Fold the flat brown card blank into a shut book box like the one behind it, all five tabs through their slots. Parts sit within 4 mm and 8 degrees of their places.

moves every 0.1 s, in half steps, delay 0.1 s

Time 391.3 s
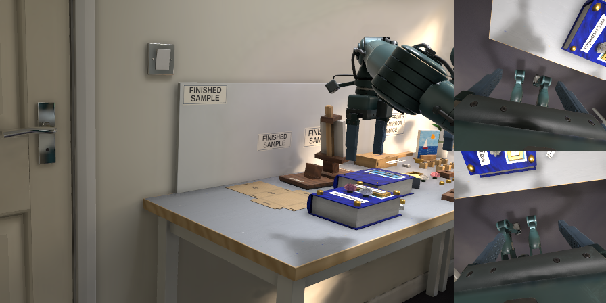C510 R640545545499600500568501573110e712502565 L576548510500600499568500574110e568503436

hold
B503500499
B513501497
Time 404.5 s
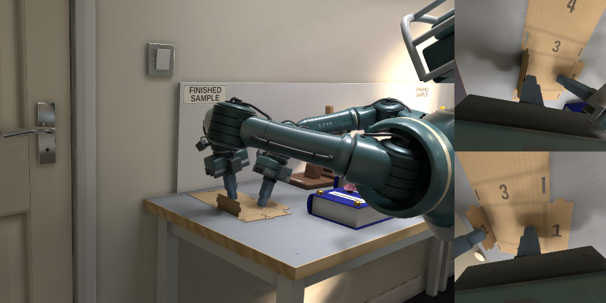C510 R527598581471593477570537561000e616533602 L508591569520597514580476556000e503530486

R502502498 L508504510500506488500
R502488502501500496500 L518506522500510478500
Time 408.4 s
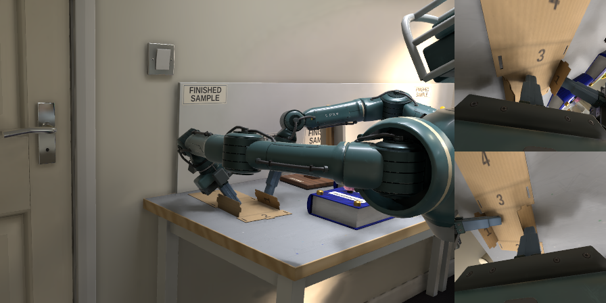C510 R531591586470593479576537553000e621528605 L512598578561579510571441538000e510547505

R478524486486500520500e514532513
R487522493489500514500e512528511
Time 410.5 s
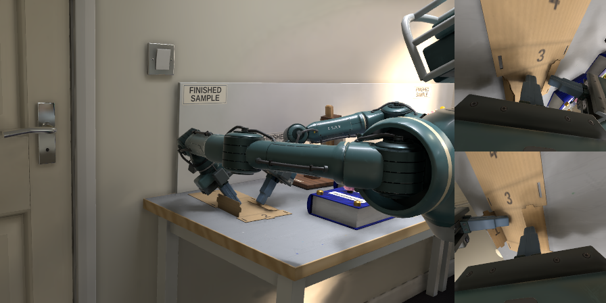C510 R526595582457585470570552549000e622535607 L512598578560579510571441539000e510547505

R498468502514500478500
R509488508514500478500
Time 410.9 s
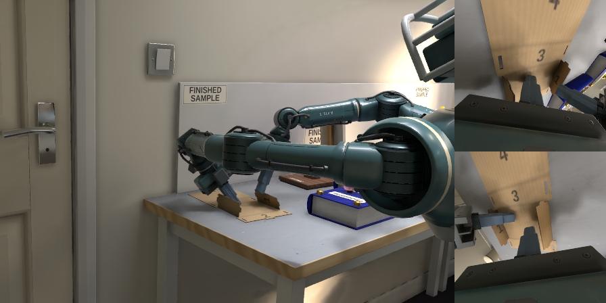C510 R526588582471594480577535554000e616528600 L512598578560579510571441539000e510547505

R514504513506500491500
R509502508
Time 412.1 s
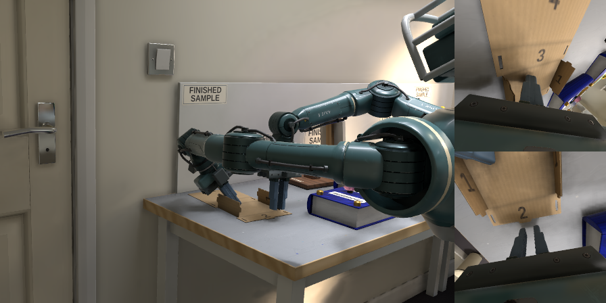C510 R535593555499600491582505556016e604521586 L512598578560579510571441539000e510547505

R497530495
R498518502
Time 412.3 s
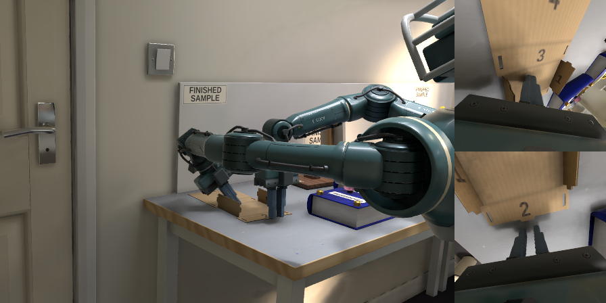C510 R535597552505600493582500557016e600524582 L512598578560579510571441539000e510547505

hold
hold
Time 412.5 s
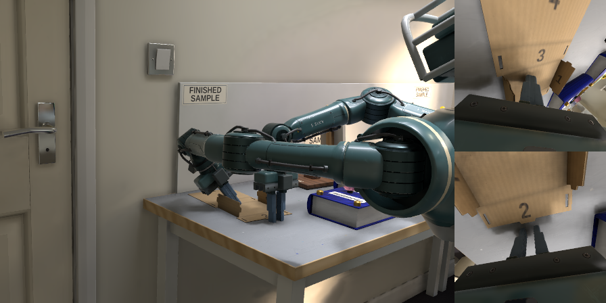C510 R535598552505600493582500557016e600525582 L512598578560579510571441539000e510547505

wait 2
R489502512500510500500 L499532494
R484500521500516498500 L500540492
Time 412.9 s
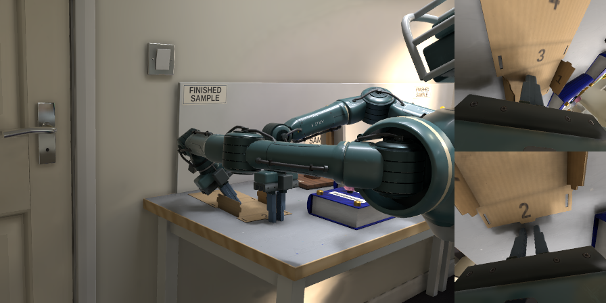C510 R535598552505600493582500557016e600525582 L512598578560579510571441539000e510547505

R484500519500512498500 L500542492
R489502514500504502500 L500542490
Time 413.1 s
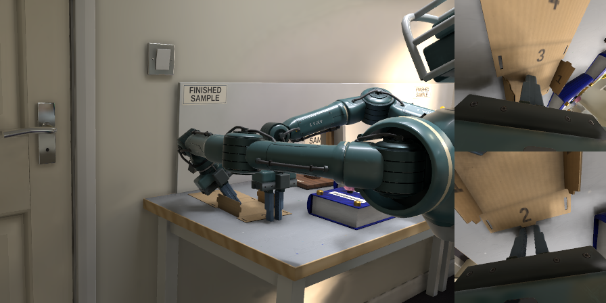C510 R533598554505600492585500552016e599526582 L512598578561579511571441538000e510547505

R489498516492502511500
R489496516484504519500
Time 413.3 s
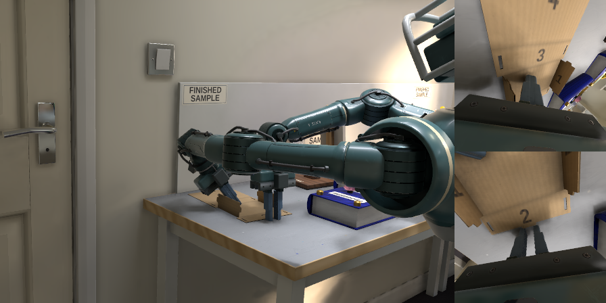C510 R533598554505600492586500551016e599527582 L512598578560579511571440538000e510547504

R489492516479506522500
R489490516476508520500e538502546
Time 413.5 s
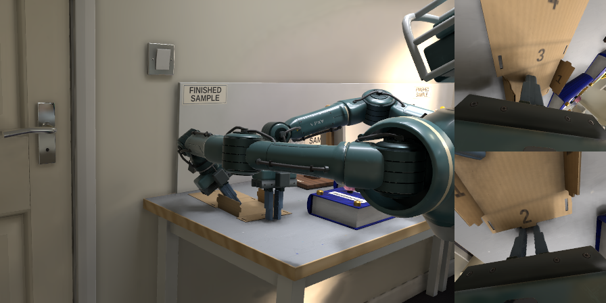C510 R533598554499599485586508550016e602527586 L512598578560579511571440537000e510547504

R488490518477506514500e533512539
R488488518478502510500e526518532
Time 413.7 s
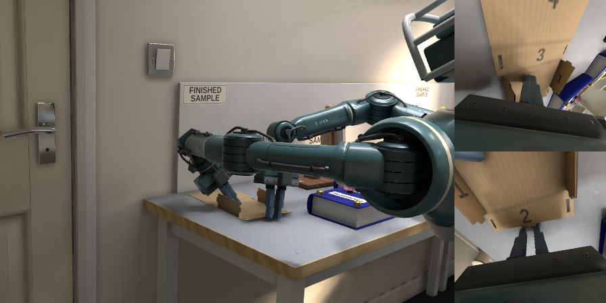C510 R533597554493597475586519547016e606528591 L512598578560579511571440537000e510547504

R488488518484498511500
R488488518492494511500
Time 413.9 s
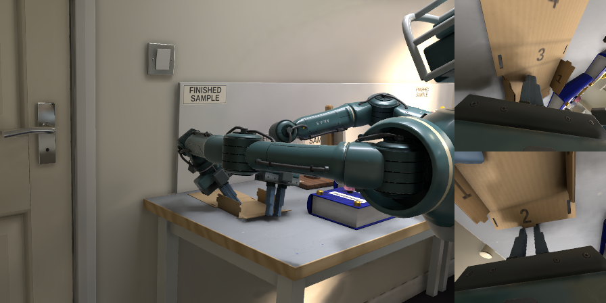C510 R533595555490594466585526545016e608530594 L512598578560579511571440537000e510547504

R488490520507490514500
R490492520523488519500
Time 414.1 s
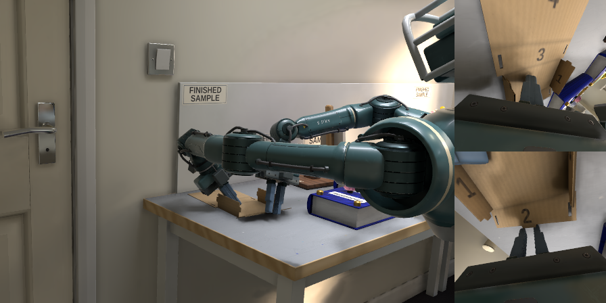C510 R532594555488592462583530547016e610531596 L512598578560579511571440537000e510547504

R490492520533492517500
R488492520538500512500
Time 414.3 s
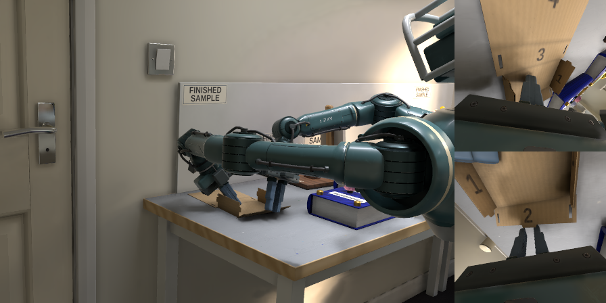C510 R532592556484593468579532553016e611529596 L512598578560579512571440537000e510547504

R486494520539506510500
R486494522537508509500 L500542492
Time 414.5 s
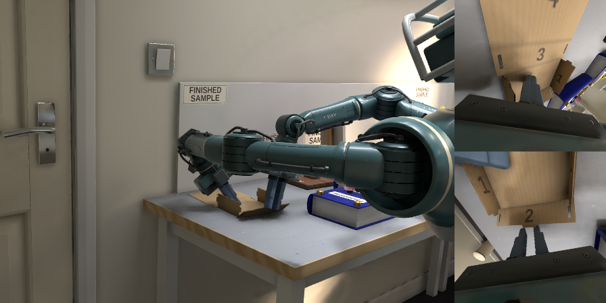C510 R531591557480596481577528557016e611523594 L512598578560579511571440537000e510547504

R483498523528508501500 L498542491
R483500525520506492500
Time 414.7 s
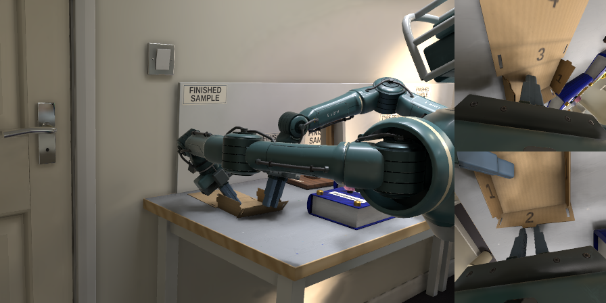C510 R530590559476597495578523558016e609518591 L512598578561579511571440538000e510547504

R483506525512504492500
R484512521 L497542493
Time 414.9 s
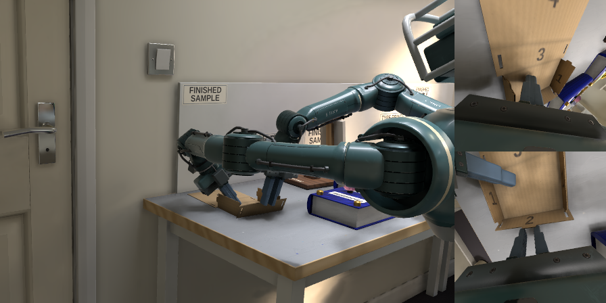C510 R529590561478598503580516558016e607516587 L512598578561579511571440538000e510547505

R486512520 L500542492
R486508518 L500542490
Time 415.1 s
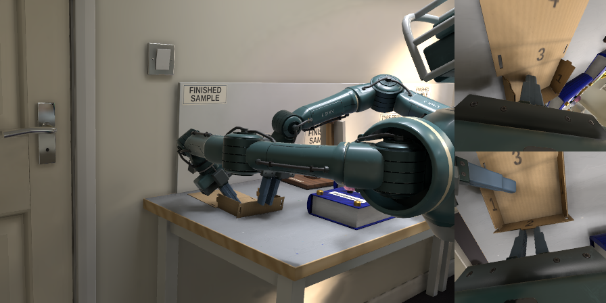C510 R527591563480598505581514557016e606517586 L512598578561579511571440538000e510547505

R487504516
R486502520 L502540488
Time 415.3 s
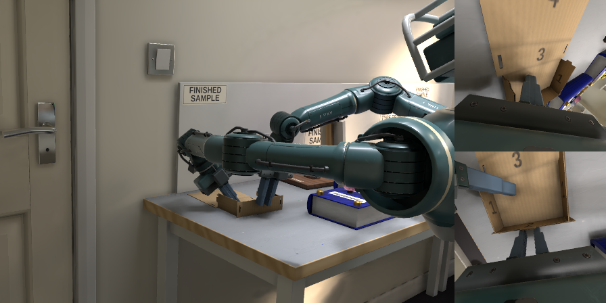C510 R527592564480598504581514558016e605519586 L512598578561579511571440538000e510547504

R488502520
R490500518
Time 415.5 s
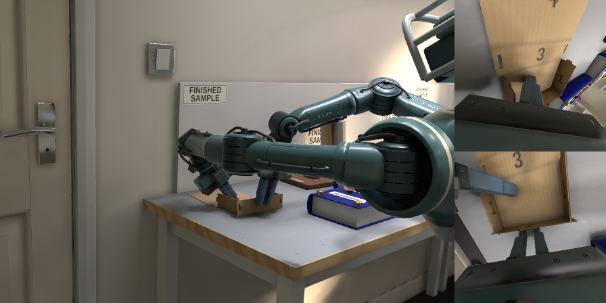C510 R526592564481598503581514558016e605519586 L512598578560579512571440538000e510547504

R499496506507502505500 L500538490
R509490498511502506508 L499534494
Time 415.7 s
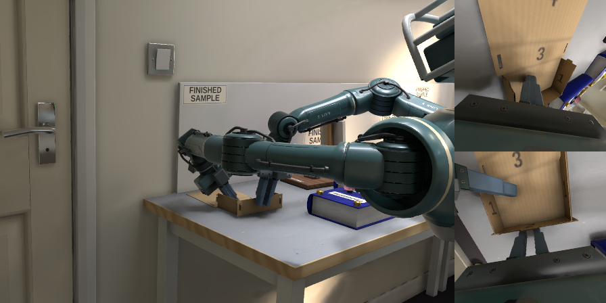C510 R526592564481598503580514558016e605519586 L512598578560579512571440538000e509547504

R520470512514502503500e519454496 L499526496
R528454536516502499500 L498520498
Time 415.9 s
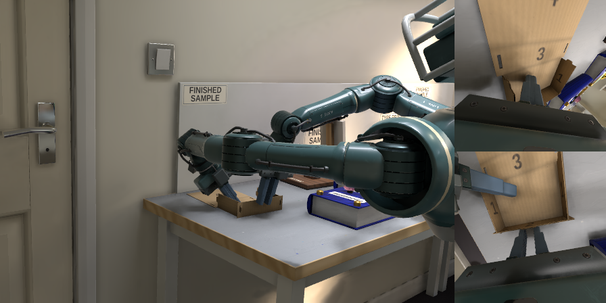C510 R527590564478597507581514558018e606517586 L512598578561579511571440538000e510547504

R531466561518504500500 L498518498
R531490571517504497500
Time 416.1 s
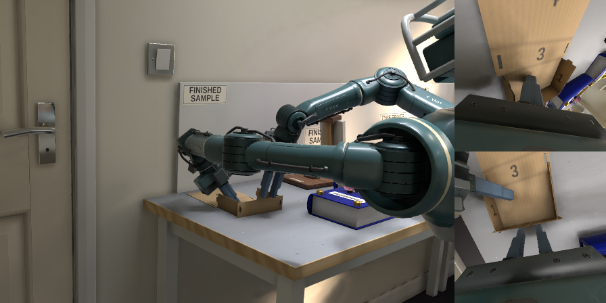C510 R530585568479597513581510558024e609511586 L512598578561579510571441539000e510547505

R523506562517502497500
R512512543515502499500
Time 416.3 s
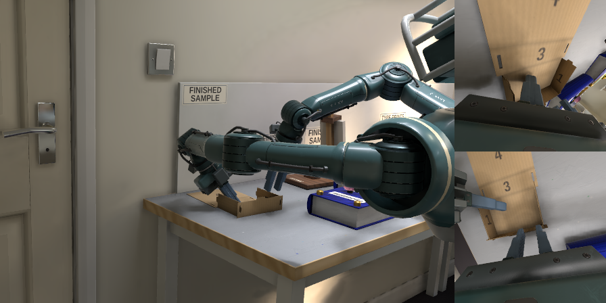C510 R534584575479596520582506557024e613508588 L512598578560579509571441539000e510547505

R504512523511502498500
R500506510
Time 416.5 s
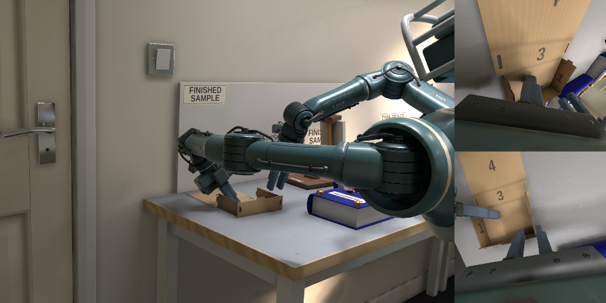C510 R536585580480594526582502557024e613508589 L512598578560579509571441539000e510547505

R499504504
hold
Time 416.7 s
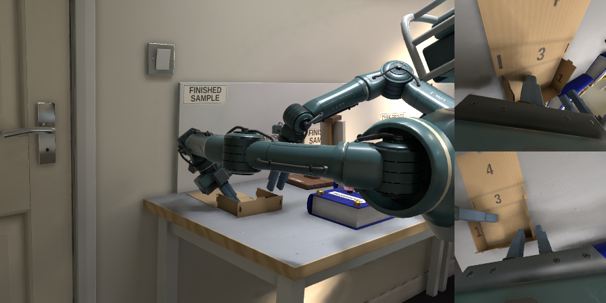C510 R536585582480594528583501556024e613508588 L512598578560579509571441539000e510547505

hold
hold
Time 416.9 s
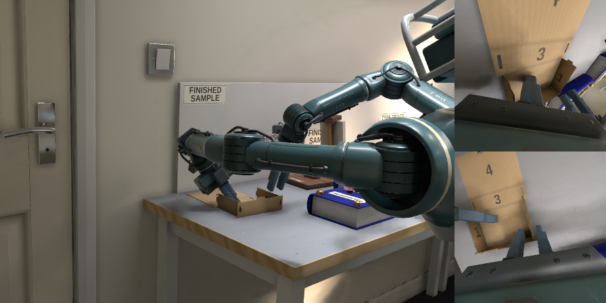C510 R536585582480594528583501556024e613508589 L512598578560579509571441539000e510547505

hold
hold
R498504500
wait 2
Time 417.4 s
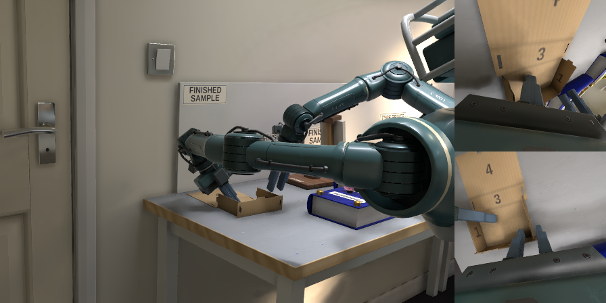C510 R536585582480594528583501556024e613508588 L512598578560579509571441539000e510547505

hold
R496524501500496498500 L498502498
R494542501502494498476 L498484498e497478493
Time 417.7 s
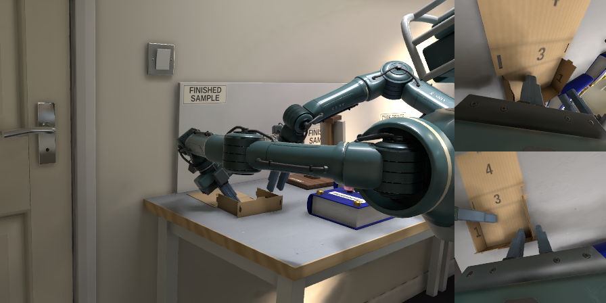C510 R536585582480594528583501556024e613508588 L512598578560579509571441539000e510547505

R494540501e488514498 L492470498498498508500e495470493
R500524500500498500500e492504498 L487462502498496512500
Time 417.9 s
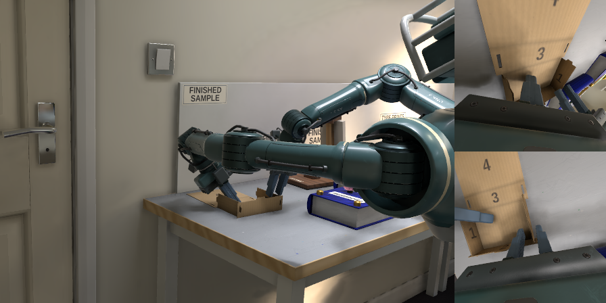C510 R535590582481594528581499558024e612511588 L512597578560580508571442540000e510545505

L485466503497494514500
R500504498498500498500 L485474501497496514500
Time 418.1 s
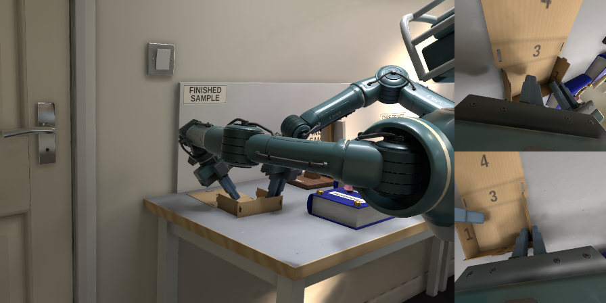C510 R535593582480594528581500559007e611511588 L511593578556582509573445541000e510542505

R507494487485500491500 L484474501499496514500
R514484472473500482500 L483476503499496514500
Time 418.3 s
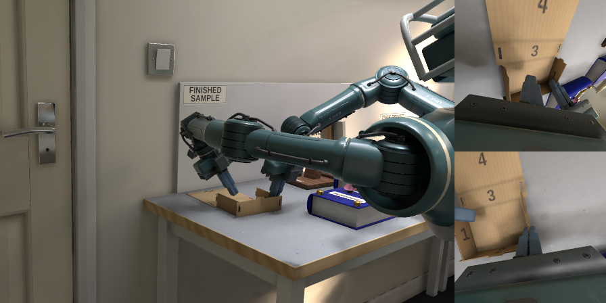C510 R535593582481594528581499559001e610511588 L509590579552585509575450543000e509539504

R518482469470500478500 L483478505499496514500
R516482469468500477500 L481478504497496514513
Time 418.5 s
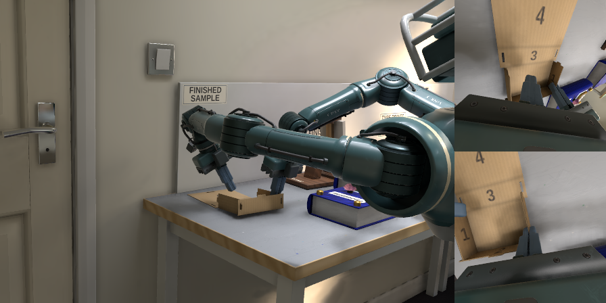C510 R536591579487597519581500559001e611513590 L507587579547588509577454544000e509537503

R514482470466500477500 L480480506497496514500
R514484472466500475500 L480482510499494514540
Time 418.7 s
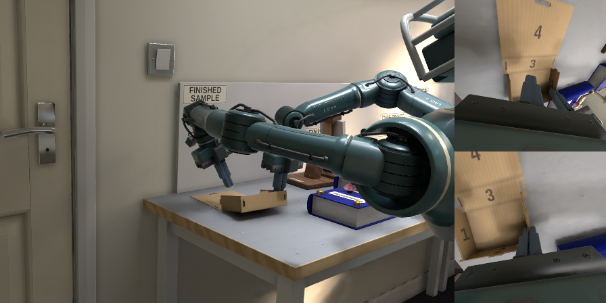C510 R538589576495600508581500559001e611515591 L505585579542590509579459546000e510535504

R514486470468500475500 L477488514499494514534
R514486470468500477500 L478492518498496512540
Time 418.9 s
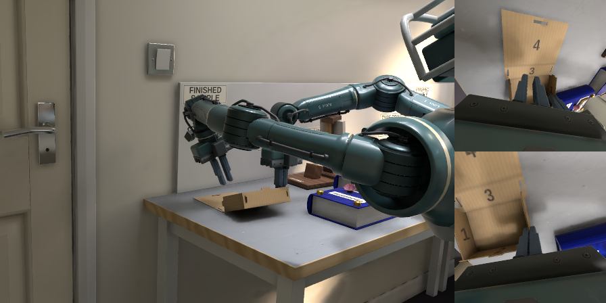C510 R539587573504600496581500559001e609518591 L503582580537592510580463547016e511533505

R513488474466500477500 L482498521498496512540
R513490474468500477500 L483502523499496514540
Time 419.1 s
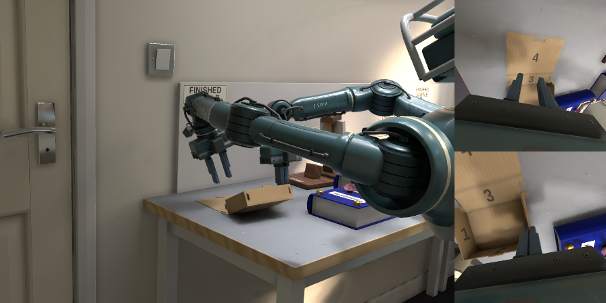C510 R541585570512598485581500559001e608521590 L500581582532594510581467549034e513532508

R519494467479500484500 L485508526499496514540
R521502463493500495500 L491510527497496514540
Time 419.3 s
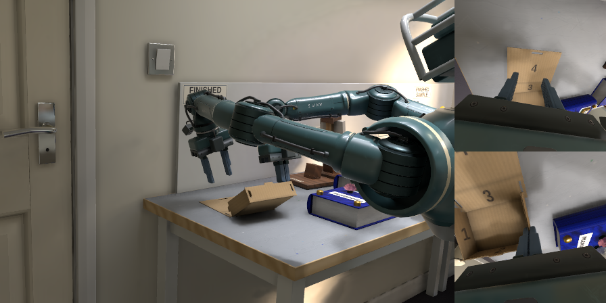C510 R542583567519594474581500559001e606524590 L499581585527596510582472550052e515532511

R520510469511500508500 L495514526497496514533
R517516477523500517500e525458509 L497516526499496514500
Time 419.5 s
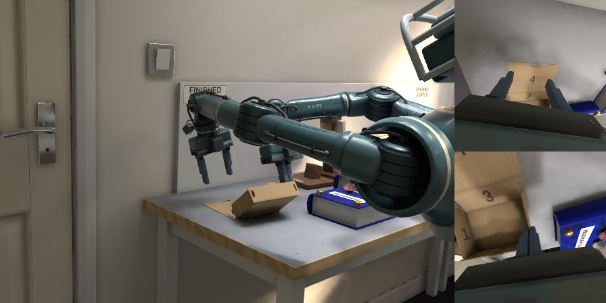C510 R544583564521593471581500559001e606524590 L497583588522597509582477552070e517532514

R514518482529500520500e522452500 L500520522499496514500
R511516486530500522500e519454496 L506520522499496514500
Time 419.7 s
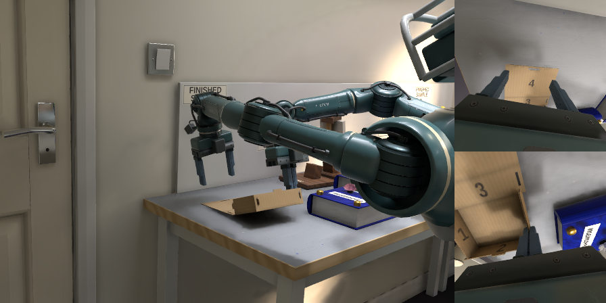C510 R546585561515597480581500559001e609520591 L497584590517598509583481553088e520533517

R509518487530500522500e514456489 L508522520499496514500
R509518487530500522500e508456481 L511524516499496514500
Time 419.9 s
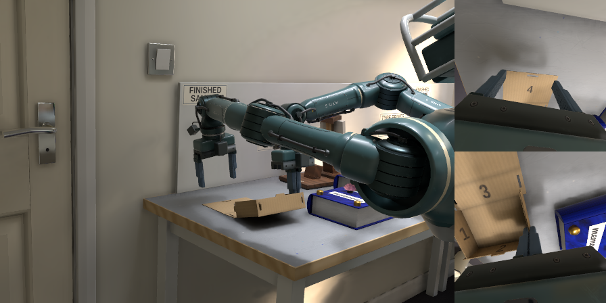C510 R547586559507599491581500559001e611514591 L498587593511599509583486555094e521533519

R508518489530500522500e503456474 L514524511497496514500
R508518489530500522500e497458465 L517520507498496512500
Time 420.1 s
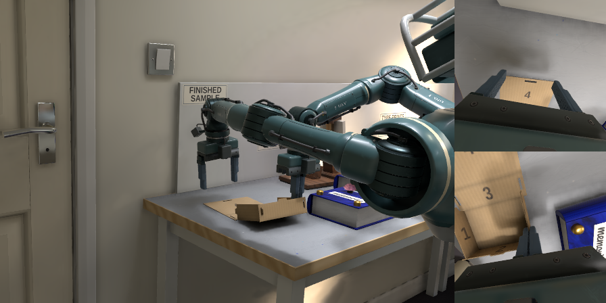C510 R548589558498600503581500559001e612510589 L499589595506599508582491556094e521533519

R505520493529500520500e492462458 L514516503500496512500e497488493
R504518493525500517500 L508510500500496510500
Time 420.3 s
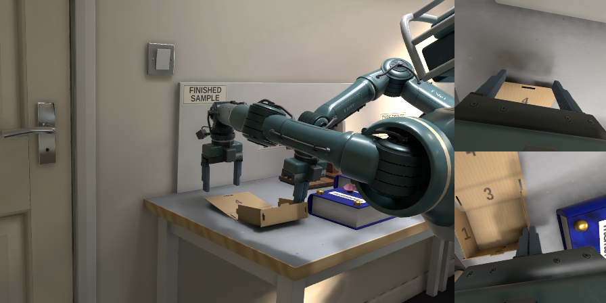C510 R549591557490598515581500559001e612505585 L501592595501600507582495557094e521533519

R503510496516500511500 L506504499499496506500
R502506498509500506500 L504504501499498504500
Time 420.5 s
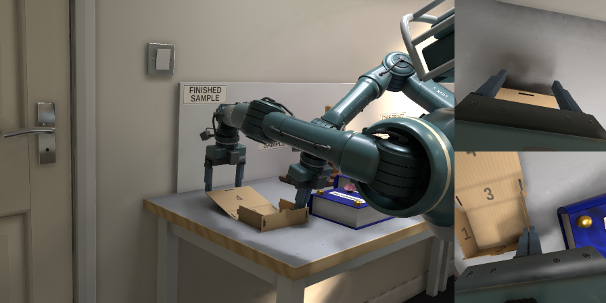C510 R549593556483595524581499559001e611501580 L502593595497600507581499558094e521532518

R502502500504500503500
hold
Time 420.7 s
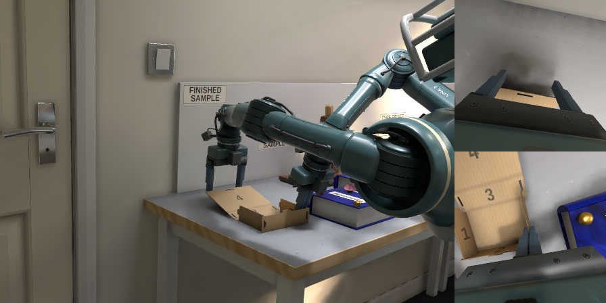C510 R550593556481594528581499559001e610500578 L502593595495600507581500559094e521531518

hold
hold
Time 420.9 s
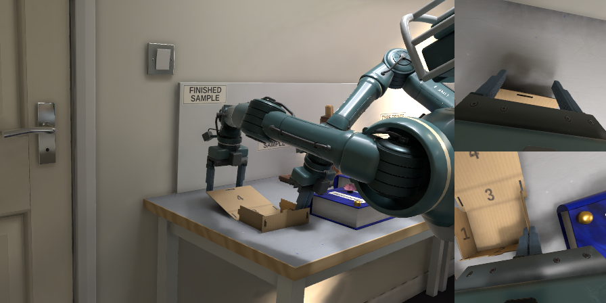C510 R550593556480594528581499559001e610500578 L502593595495600507581500559094e521531518

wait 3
R500498500
hold
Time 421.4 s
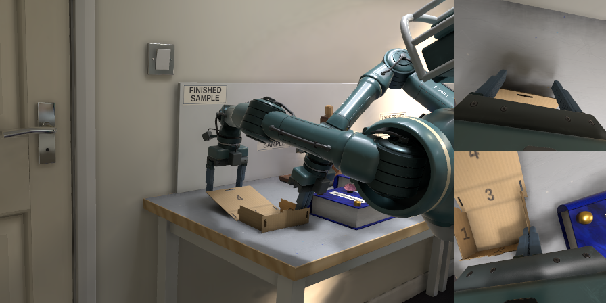C510 R550593556480594528581499559001e610500578 L502593595495600507581500559094e521531518

hold
hold
L502518492
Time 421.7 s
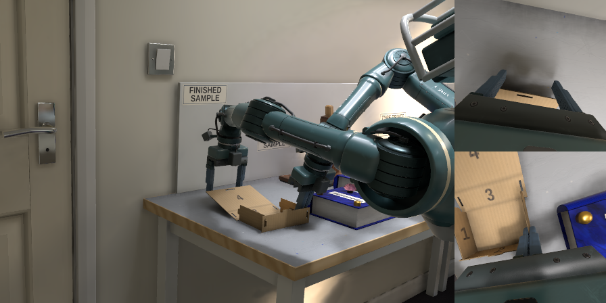C510 R550593556480594528581499559001e611500578 L502593595495600507581500559094e521531518

L502530482
L507510477500502500500
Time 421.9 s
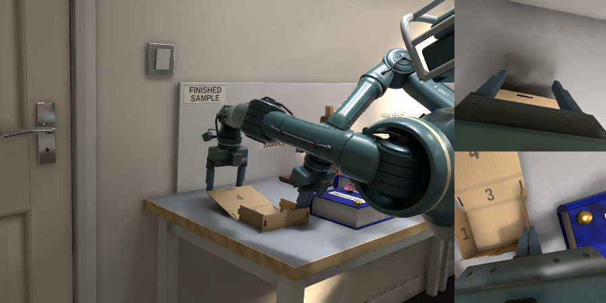C510 R550593556480594528581500559001e611500578 L502595595495600507581500559094e520532518

L514474478
L521442474
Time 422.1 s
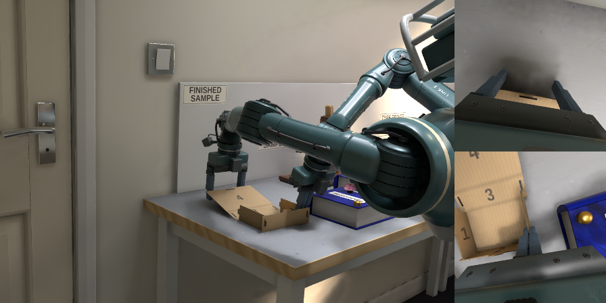C510 R550593556480594528581499559001e611500578 L503597592495600507581500559094e518531515

L527430465496500497500e489448465
L533430456493500495500e492448468
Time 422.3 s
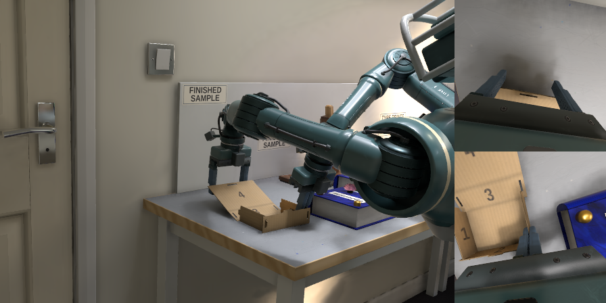C510 R550593555481594528581499559001e610500578 L505590590494600507581500559094e516527511

L539438449489500492500
L542448443486500489500
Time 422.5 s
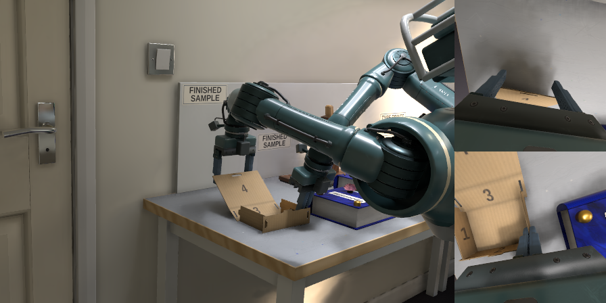C510 R550593555481594528581499559001e610500578 L508582585496600505581500559094e515521507

L545460438486502489500
L550482432485502491500e486480457
